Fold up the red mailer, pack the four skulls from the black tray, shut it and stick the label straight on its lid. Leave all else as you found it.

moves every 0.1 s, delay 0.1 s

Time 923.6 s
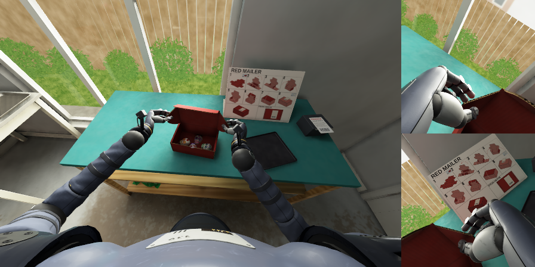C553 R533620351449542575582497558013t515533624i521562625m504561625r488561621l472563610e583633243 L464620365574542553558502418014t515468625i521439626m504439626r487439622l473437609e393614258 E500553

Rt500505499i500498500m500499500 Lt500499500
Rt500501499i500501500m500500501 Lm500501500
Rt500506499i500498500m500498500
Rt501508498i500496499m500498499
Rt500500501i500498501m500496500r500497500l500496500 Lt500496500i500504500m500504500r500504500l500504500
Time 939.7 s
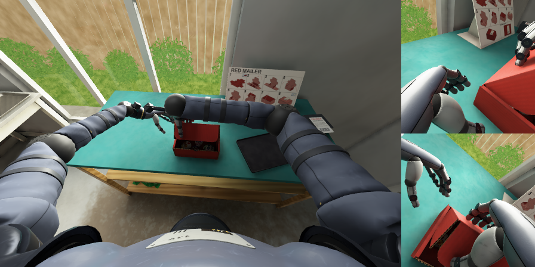C553 R482623349499599490508510599073t516502624i521590626m504590625r487590622l473589609e561575315 L459643368558571460443500418071t515497625i521410626m503410625r487410622l473409609e399585296 E500553

hold
L506501500
L515503497
Rt499503500 L522505494
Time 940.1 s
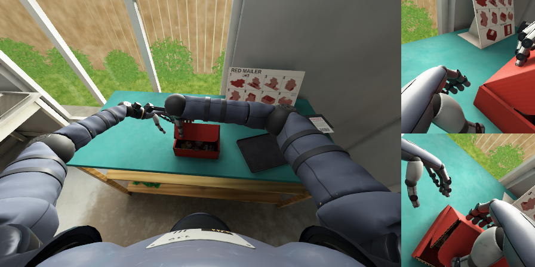C553 R483623349499599490508510599072t515502624i521590626m504590625r487590622l473589609e561575316 L460643368558571460444500417071t515497625i521410626m503410625r487410622l473409609e399585296 E500553

L524506493
Rt499503500 L520505493
Rt499504500 L511504492
L503502493
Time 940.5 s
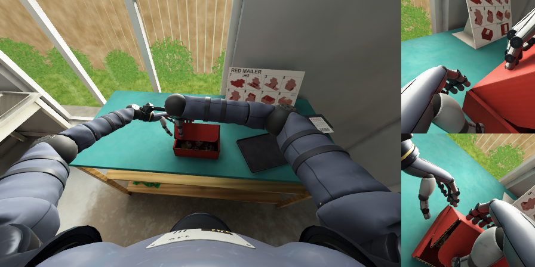C553 R483623349499599490508510599072t515503624i521590626m504590625r487590622l473589609e561575316 L470645365558571460443500418071t515497625i521410626m503410625r487410622l473409609e400586297 E500553

hold
hold
hold
Ri500499499
R500501500
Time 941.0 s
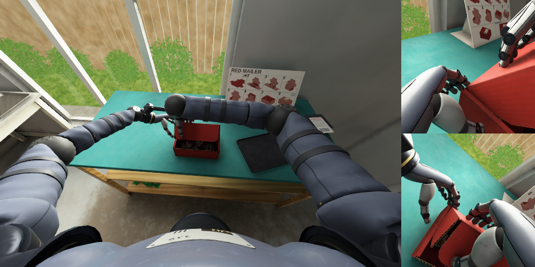C553 R483623349499599490508510599071t515503624i521590626m504590625r487590622l473589609e561575316 L471646364558571460444500417071t515497625i521410626m503410625r487410622l473409609e399586296 E500553

R500505499504500500500
R500511498508500500500
R500514498510500499500t500503501
R500514498509500499500
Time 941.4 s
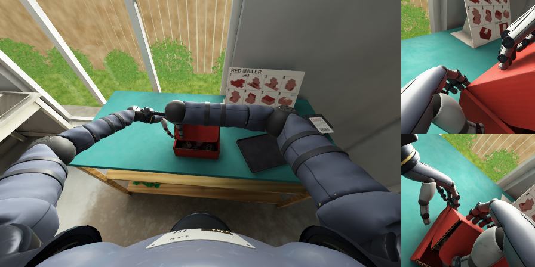C553 R483625349500600498508502600070t515504624i521589625m504590625r487590622l473589609e562576315 L471646364558571460444500417072t515497625i521410626m503410625r487410622l473409609e399586296 E500553

R500514498508500499500
R500513499508500499500i500500501e499504499
R500513497510500499500e498504499
R500513495512500499500i500500501
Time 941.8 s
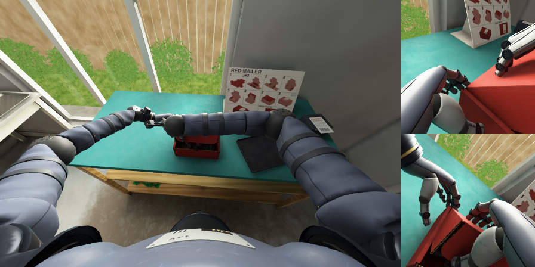C553 R483630349501599511508489599071t514504625i521590625m504590625r487590622l473589609e561579315 L471646364558571460444500417072t515497625i521410626m503410625r487410622l473409609e399586296 E500553

R500514493514499499500
R500515493515500499500t501503500
R499515492516500499500m501499500
R499514492517500499500i500498500
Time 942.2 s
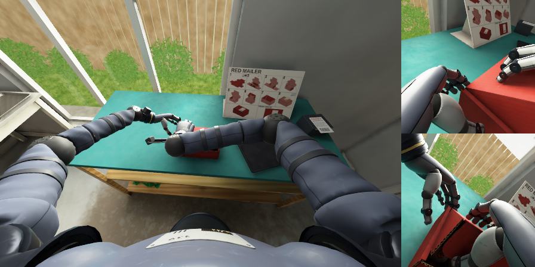C553 R482635346503595532508468594071t515504625i521591626m504591625r487590622l473589609e559582314 L471646364558571460444500417072t515497625i521410626m503410625r487410622l473409609e399586296 E500553

R499509494512500499500
Rm500498500
Rt501502500i500497500
Rm500497500
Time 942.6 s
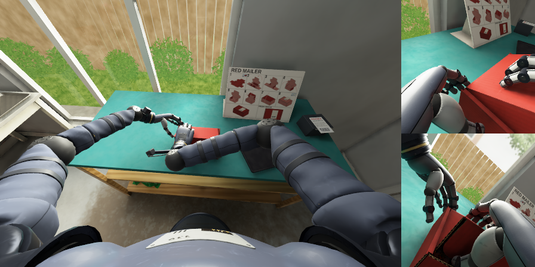C553 R482638345504589545507455589071t515505625i521591626m504591625r487590622l473589609e556586312 L471646364558571460444500417071t515497625i521410626m503410625r487410622l473409609e399586296 E500553

R500501500499500500500t501500500i500498500m500498500r500501500e500497501
R500500498492500501500e503495502
R500499497485500501500t501499500l499505498
R500499496482500501500m499498500r500501500
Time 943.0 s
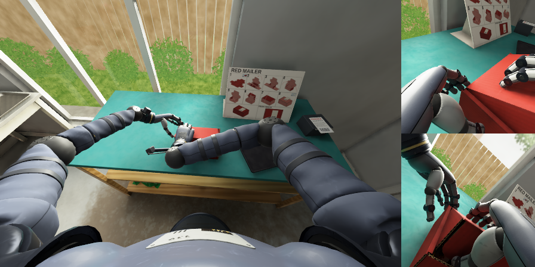C553 R482637344503593538508462592073t515504624i521592625m504592625r487591622l473589609e557585312 L471646364558571460444500417071t515497625i521410626m503410625r487410622l473409609e399586296 E500553

R500500496482500501500t500497500i499500500m499500500r500503500l499506498
R500502496484499501500t500497500
R500504495486499501500t500497500i500501500m499500500r500503500l500505498
R500505495488500501500t500497500i500502500m500501500r500503500l500504498e502499500 L500500500
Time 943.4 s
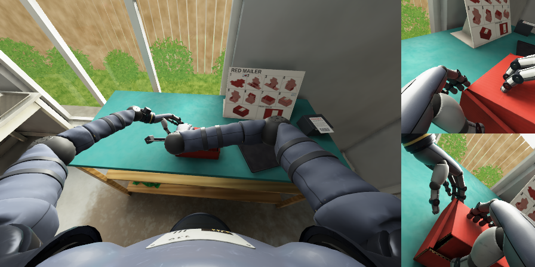C553 R482637342501599515508485599079t515500624i520594625m503595625r487594622l472594607e560584313 L471646364558571460444500417071t515497625i521410626m503410625r487410622l473409609e399586295 E500553

R500506496490500501500t500497500i500502501m501500501e501499500
R500506497491500501500i500503501m501500501r500503500l500503499
R500506497491500501500
R500506498493500501500t500499500m501497501
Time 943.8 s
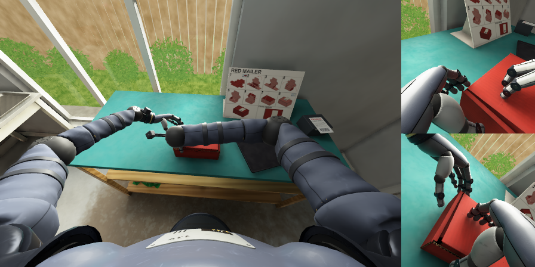C553 R482639340500600501508499600086t515497624i521597626m504600625r487597622l473596607e561584313 L470646364558571460444500417071t515497625i521410626m503410625r487410622l473409609e399586296 E500553

R500507498495500500500
R500506499
Ri500499499m501495500
Rm501494500
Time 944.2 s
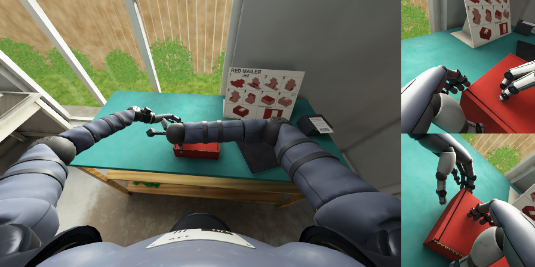C553 R482640340500600496508504600087t515496624i521598626m504600625r487598622l472598606e561585313 L470646364558571460444500417071t515497625i521410626m503410625r487410622l473409609e399587296 E500553

Rm501494501
R500502498m500493501 L499499501
R500492498 L493491503
R500480499m500493501 L486482505
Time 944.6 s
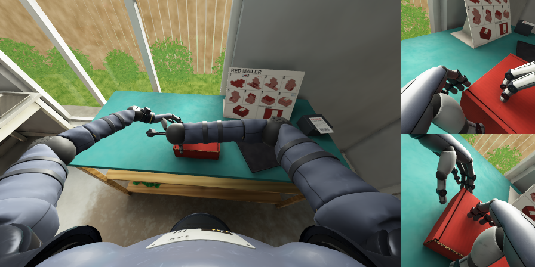C553 R482640339500600496508504600085t515496624i521597625m504597625r487598622l472598606e561585312 L470646364558571460443500418071t515497625i521410626m503410625r487410622l473409609e399586296 E500553

R500471499m500501500 L482477505
R500469498m500503500e500484506 L479476503
R499466495m500504499e499482506 L474476500
R499464492e498483505 L469476497
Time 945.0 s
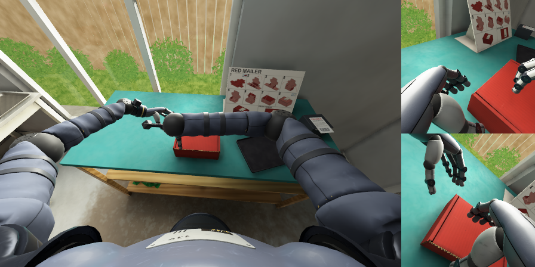C553 R482627339500600495508505600085t515496624i521597625m504595626r487598622l472598606e561580314 L461635366558571460444500417071t515497625i521410626m503410625r487410622l473409609e395581295 E500553

R499463490m500501500e498482505 L466476496
R499465489e496479505 L466476496
R500477493e499482504 L466476496
R500492498 L468478496
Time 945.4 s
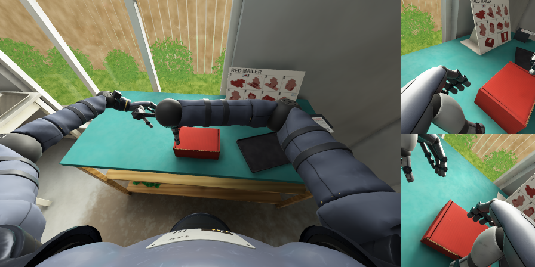C553 R481612335500600495508505600085t515496624i521597625m504597625r487598622l472598606e560571317 L447625364559571460444500417071t515497625i521410626m503410625r487410622l473409609e388575290 E500553

L479486498
hold
hold
hold
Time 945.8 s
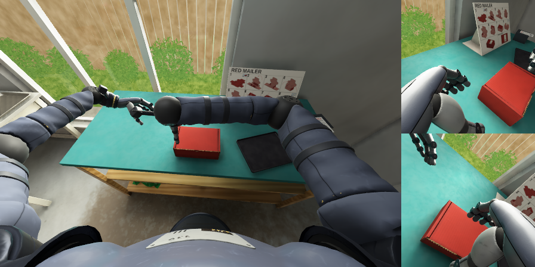C553 R481611334500600495508505600085t515496624i521597625m504597625r487598622l472598606e560569317 L439620363558571460444500417071t515497625i521410626m503410625r487410622l473409609e384572287 E500553

hold
hold
R501500500
R502499499
hold
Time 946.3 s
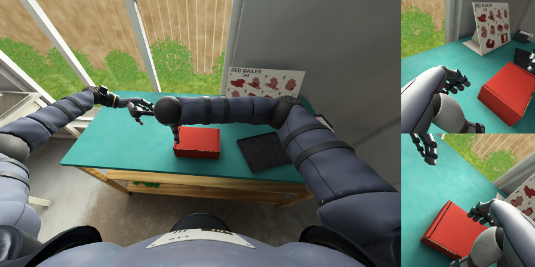C553 R482611334500600495508505600085t515496624i521597625m504597625r487598622l472598606e560569317 L439620363558571460444500417071t515497625i521410626m503410625r487410622l473409609e384572287 E500553

hold
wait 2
L501499501
L503497503502500499500
L507494506505499498500
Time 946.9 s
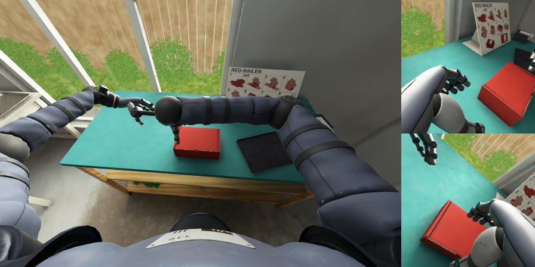C553 R482611334500600495508505600085t515496624i521597625m504597625r487598622l472598606e561569317 L439620363558571460444500417071t515497625i521410626m503410625r487410622l473409609e384572287 E500553

L511492510508498496500
R500500500 L513488514511498495500
L516485517513497495500
L518481520514495494500e502499503
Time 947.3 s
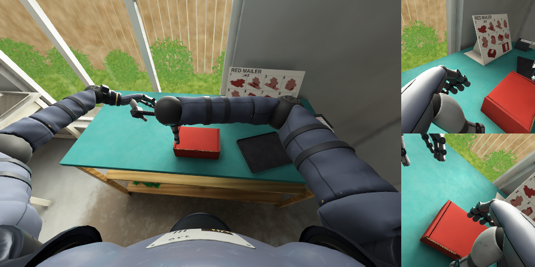C553 R482611334500600495508505600085t515496624i521597625m504597625r487598622l472598606e561569317 L444616368563572470446513417071t515497625i521410626m503410625r487410622l473409609e385573288 E500553

L520477522516494493500e502498503
L520473524518492493500e502501503
L520471525518490493500e502502502
L518469527518488493500e503501503
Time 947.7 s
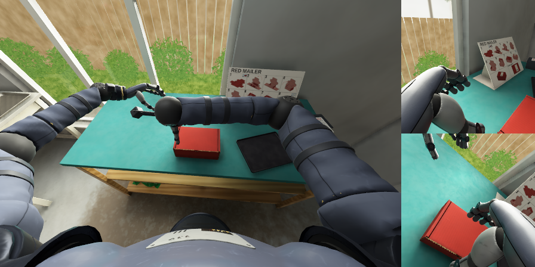C553 R482611334500600495508505600085t515496624i521597625m504597625r487598622l472598606e560569317 L453606379572569493456538419071t515497625i521410626m503410625r487410622l473409609e386574289 E500553

L516467527518486493500e503502503
L513467526517485494500e503502502
L509468525514483496500e504502504
L506471523512481497500e504503503
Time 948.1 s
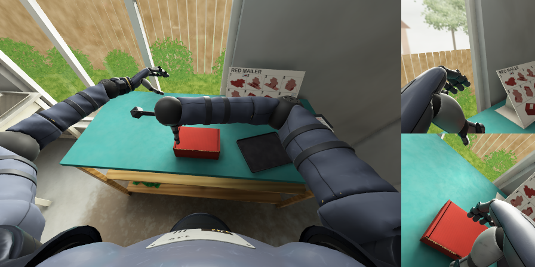C553 R482611334500600495508505600085t515496624i521597625m504597625r487598622l472598606e560569317 L460591392576559526476563426071t515497625i521410626m503410625r487410622l473409609e387574290 E500553

L503476520509480499500
L499482517505479501500
L497487513501480502500e504503503
L497493508497481504500e505503504
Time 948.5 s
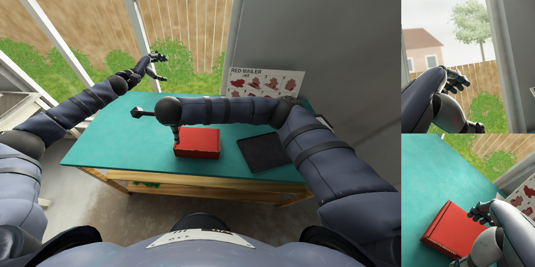C553 R482611334500600495508505600085t515496624i521597625m504597625r487598622l472598606e560569317 L461580403564553555499573431071t515497625i521410626m503410625r487410622l473409609e389575292 E500553

L497498504493482506500e505502504
L496497499491484506500e504500504
L496498493488486506500e504500504
L497502487485488506500e504499504
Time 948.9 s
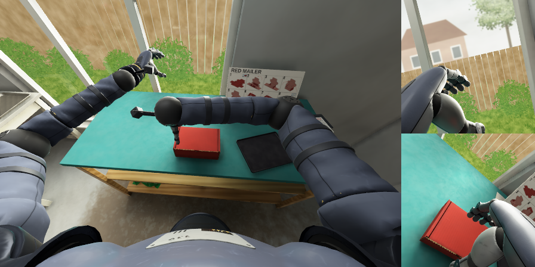C553 R482611334500600495508505600085t515496624i521597625m504597625r487598622l472598606e560569317 L458578405544563565513567427071t515497625i521410626m504410625r487410622l473409609e391575293 E500553

L500506481483492507500e504499504
L502508476482495509500e503497504
L503508472481498510500e503497504
L504505468481500509500e503496504
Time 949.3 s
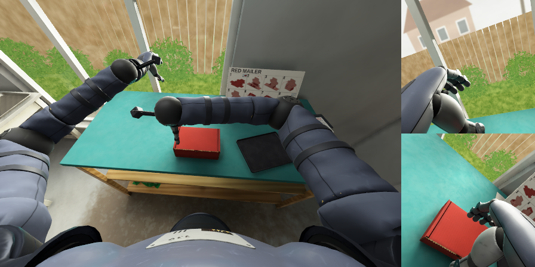C553 R482611334500600495508505600085t515496624i521597625m504597625r487598622l472598606e560569317 L457581397528581551517548414071t515497625i521410626m504410625r487410622l473409609e393575295 E500553

L504503466482502508500e504498504
L503501465482503508500e504498504
L503501465483504508500e503497504
L502500466485506508500e502496503
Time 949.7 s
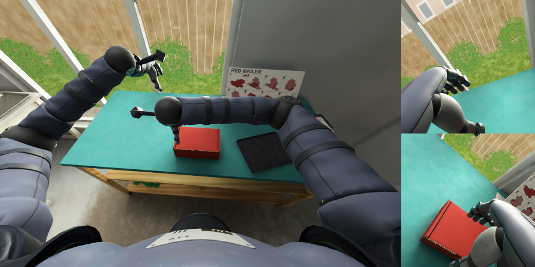C553 R482611334500600495508505600085t515496624i521597625m504597625r487598622l472598606e560569317 L458584381517595526510525404071t515497625i521410626m503410625r487410622l473409609e394574297 E500553

L501500468486507508500e502496503
L500498471488506507500e503498503
L500498474490506506500e503499503
L499499478491505505500e502498502
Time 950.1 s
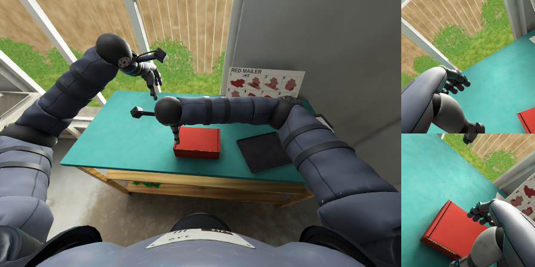C553 R482611334500600495508505600085t515496624i521597625m504597625r487598622l472598606e560569317 L459584365507600505499505400071t515497625i521410626m503410625r487410622l473409609e395573298 E500553

L499499483493504504500e502498502
L499499488495503503500e501499501
L499499494497502502500
L500499498
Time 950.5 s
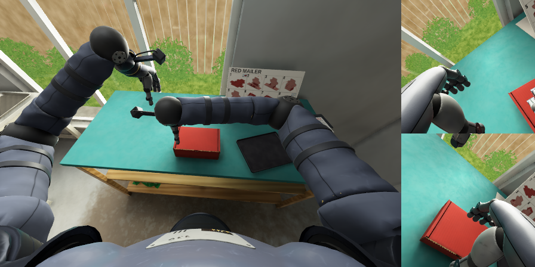C553 R482611334500600495508505600085t515496624i521597625m504597625r487598622l472598606e560569317 L458583357500600494492494400071t515497625i521410626m503410625r487410622l473409609e395572298 E500553

hold
L500500500
hold
Lt500499500i500501500m501503500r500503500l500502500
Lt500491500i500509500m501511500r500511500l500511500
Lt500490500i500510500m500512500r500512500l499511500
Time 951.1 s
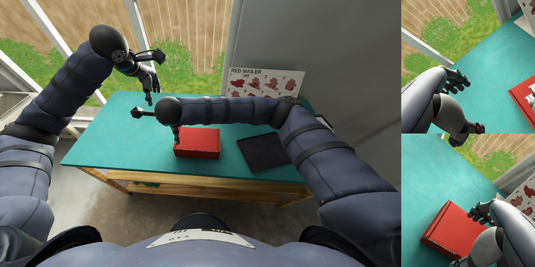C553 R482611334500600495508505600085t515496624i521597625m504597625r487598622l472598606e560569317 L458583356499600493492493401071t515496625i521410626m504411625r487410622l473410609e396572298 E500553

Lt500490500i500510500m500512500r500512500l499508499
Lt500491500i500511500m500512500r500512500l499509499
Lt500491500i500512500m500512500r500512500l500512500
Lt500490500i500513500m500511500r500510500
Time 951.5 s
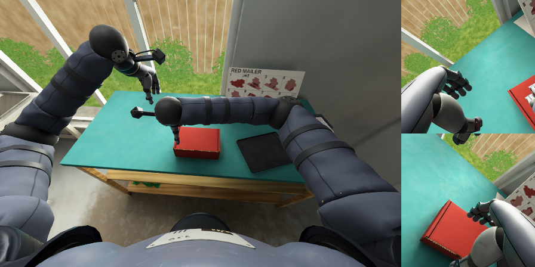C553 R482611334500600495508505600085t515496624i521597625m504597625r487598622l472598606e560569317 L458583356499600493492493401047t515485625i521422626m504425626r487425622l472423609e395572298 E500553

Lt500489500i500507500m500506500
Lt500499499i500503499m500501499r500503500
Lt500495498i500505498m500502499
Lt500499500i500501500m500501500
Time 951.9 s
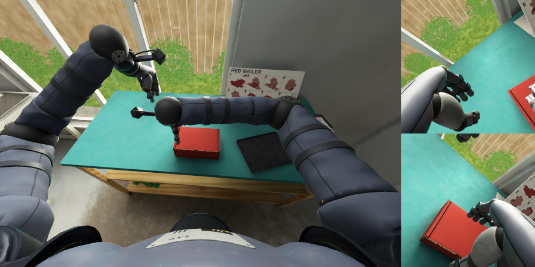C553 R482611334500600495508505600085t515496624i521597625m504597625r487598622l472598606e560569317 L458583356499600493492493401025t515474625i521434626m504435625r487435622l473433609e395572298 E500553

Lt500494499i500503500m500502500
Lt501491499i500503500m500502500
Lt501490498i500505499m500502499
Lt500501501i500499500m500499500
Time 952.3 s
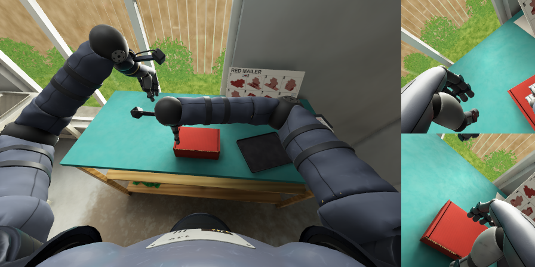C553 R482611334500600495508505600085t515496624i521597625m504597625r487598622l472598606e560569317 L458583356499600493492493401018t515470624i521437625m504437625r487435622l473433609e395572298 E500553

hold
R500500500500500501500 Lt499505502
R498500502500500503500
R496500505500501506500
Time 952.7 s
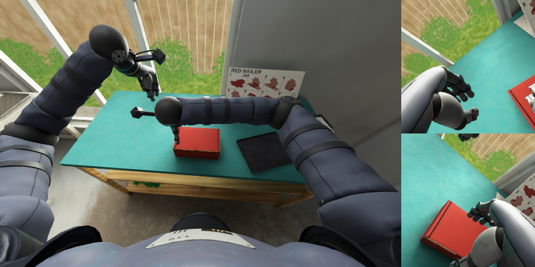C553 R482611334499600495508505600085t515496624i521597625m504597625r487598622l472598606e561569317 L458583356499600493492493401019t515470624i521437625m504436625r487435622l473433609e396572298 E500553

R495499508500501509500e507513497
R494498511500501512500e510517496
R494498514500502515500e513520494
R495496519501504518500e516523492
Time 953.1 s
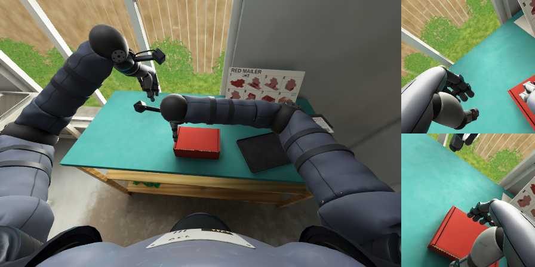C553 R479611338486599495508507599085t515496624i521597625m504597625r487598622l472598606e564574316 L458583356499600493492493401019t515470625i521436625m504436625r487435622l473433609e396572298 E500553

R498494524502505521500e519527489
R503493529504506522500e522530486
R510492534506507523500e524531483
R519492539507508523500e526532479
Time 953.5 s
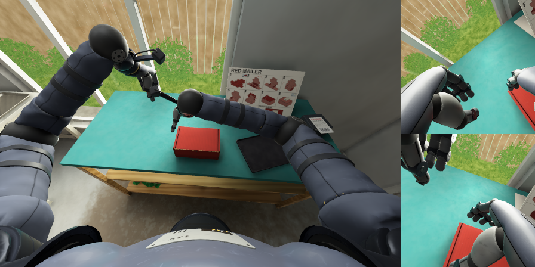C553 R477608349457590499513507599085t515496624i521597625m504597625r487598622l472598606e572585311 L458583356500600493492493401019t515470625i521436625m504436625r487435622l473433609e396572298 E500553

R531492542510510522500e528533474
R544492543512512521500e530533470
R556494542515513519500e531532465
R568496540517513515500e532530461
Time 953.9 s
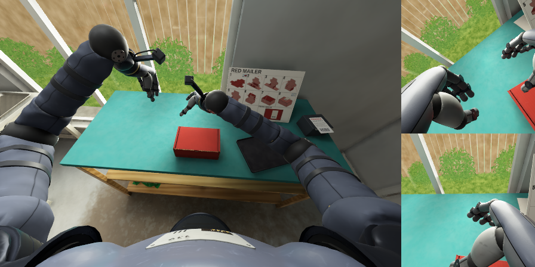C553 R489603368431570519526500597085t515496624i521597625m504597625r487598622l473598606e584599300 L458583356500600493492493401019t515470625i521436625m504436625r487435622l473433609e396572298 E500553

R580497533519513511500e532526457
R589498525521514507500e533522453
R596498516522513501500e532517450
R603498506523512496500e532512449
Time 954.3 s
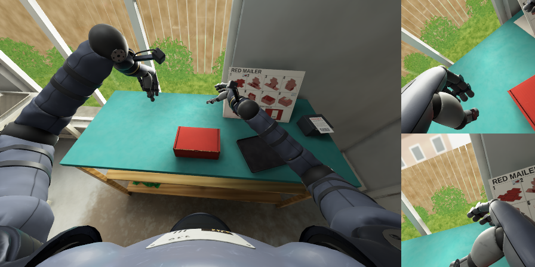C553 R523601384428547550546479586085t515496624i521597625m504597625r487598622l473598606e598610282 L458583356500600493492493401019t515470625i521436625m504436625r487435622l473433609e395572298 E500553

R606496498522511491500e532505449
R605493491520509486500e529498452
R601490486518507483500e526492457
R596490482514506481500e524488462
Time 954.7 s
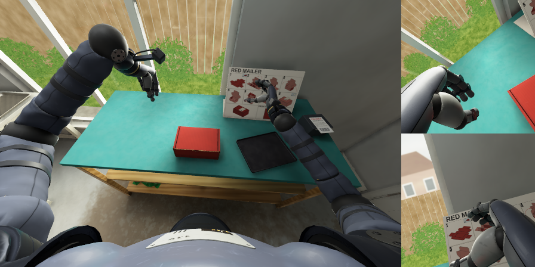C553 R570598384443536574552447566085t515496624i521597625m504597625r487598622l473598606e613612260 L458583356500600493492493401019t515470625i521436625m504436625r487435622l473433609e395572298 E500553

R591489479510505480500
R585487477506503480500
R578487475502502480500e521479475
R571487473498501480500e518479478
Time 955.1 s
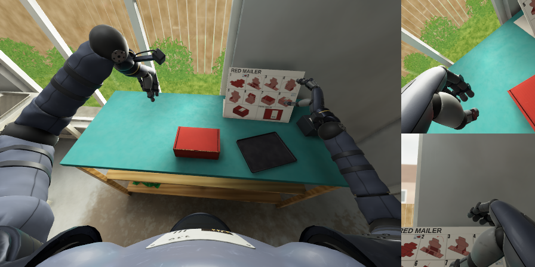C553 R611594376459538583536423553085t515496624i521597625m504597625r487598622l472598606e624604245 L458583356500600493492493401019t515470625i521436625m504436625r487435622l473433609e395572298 E500553

R564488472495500481500e516477481
R557488472493499483500e514476484
R551489473491500485500e513476487
R546489474490500486500e511477488
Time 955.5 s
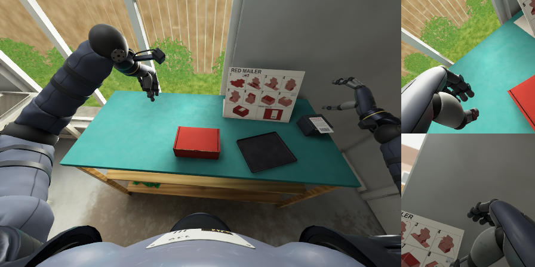C553 R641589363473554580512420558085t515496624i521597625m504597625r487598622l473598606e631594236 L458583356500600493492493401019t515470625i521436625m504436625r487435622l473433609e395572299 E500553

R541489475490500488500e510478491
R536489477489501490500e509478493
R530490479489501491500e507481495
R525490481491501493500e506483496
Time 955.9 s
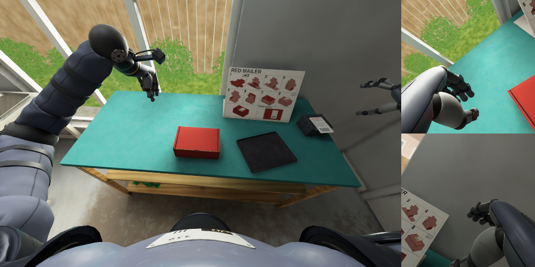C553 R660585351485570570498429570085t515496624i521597625m504597625r487598622l473598606e635584232 L458583356499600493492493401019t515470625i521436625m504436625r487435622l473433609e395572298 E500553

R522491484492502494500e505485497
R517493487492502495500e504488499
R513494489494501497500
R509496492496501498500
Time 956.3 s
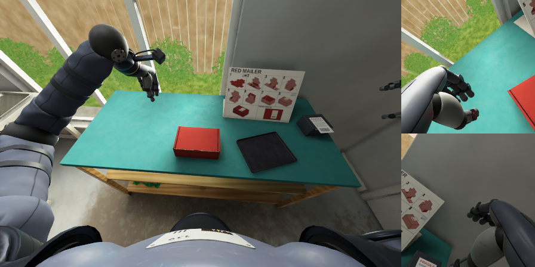C553 R670581343493579561494439579085t515496624i521597625m504597625r487598622l472598606e638578231 L458583356499600493492493401019t515470625i521436625m504436625r487435622l473433609e395572299 E500553

R505498496
R502498498499500500500
R501499499499500500500
R500500500
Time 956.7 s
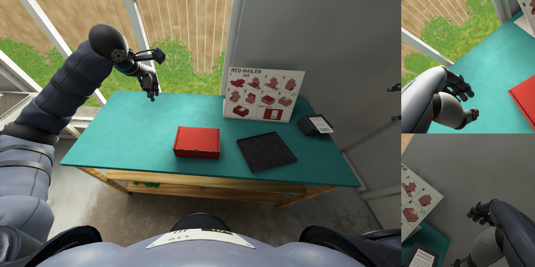C553 R673580341495582557493442581085t515496624i521597625m504597625r487598622l473598606e638576231 L458583356499600493492493401019t515470625i521436625m504436625r487435622l473433609e395572299 E500553

hold
Rt500502500i500497500m500498500
Rt500511500i500488500m500490500r500491500l500493503
Rt500513500i500486500m500488500r500489500l500491503
Rt499512500i500487500m500488500r500489500l500491503
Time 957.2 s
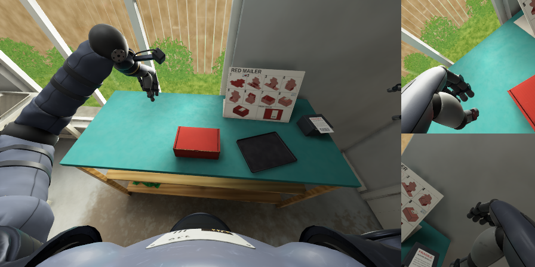C553 R673580341495582557493443582079t516499624i521593625m504594625r487596622l472597606e638576231 L458583356499600493492493401019t515470625i521436625m504436625r487435622l473433609e395572299 E500553

Rt499512500i500487500m500488500r500489500l500489501
Rt500511500i500488500m500488500r500489500l500487500
Rt500510500i500489500m500488500r500488500l500489500
Rt500509500i500496500m500495500r500488500l500490500
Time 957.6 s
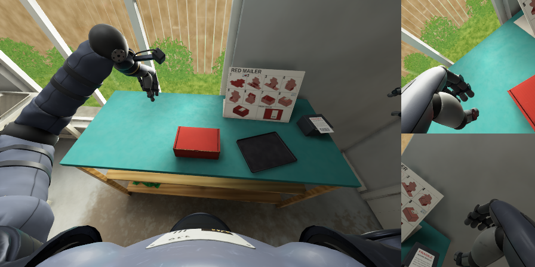C553 R673580341495582557493443582047t515515624i521575625m504578625r487581622l473581609e638576231 L458583356499600493492493401019t515470625i521436625m504436625r487435622l473433609e395572299 E500553

Rt500502500i500497500m500495500r500494500l500495500
Rt500503500m500497500r500496499l500496500
Rt500500499i501500500m500499500
Rt501514497i500494499m500497499
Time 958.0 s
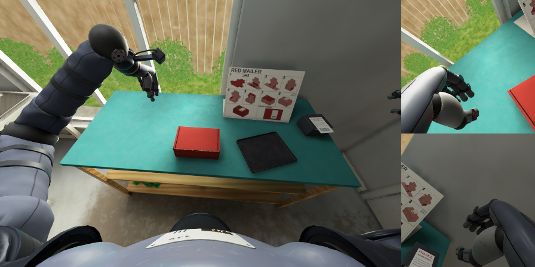C553 R673580341495582557493443582033t515522624i521569625m504570625r487570622l472572609e638576231 L458583356499600493492493401019t515470625i521436625m504436625r487435622l473433609e395572298 E500553

Rt500503500i500499500m500499500
Rt501511498i500494499m500496499
Rt500495502i500503501m500500501
Rt500496501m500501500
hold
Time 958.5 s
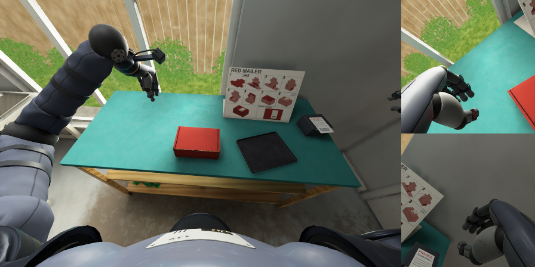C553 R673580341495582557493443582020t516531623i521565625m504567625r487570621l472571609e638576231 L458583356499600493492493401019t515470625i521436625m504436625r487435622l473433609e395572298 E500553

Ri500501500
hold
hold
R500502500 L500502500
R500508500e500508500 L500508500e500508500
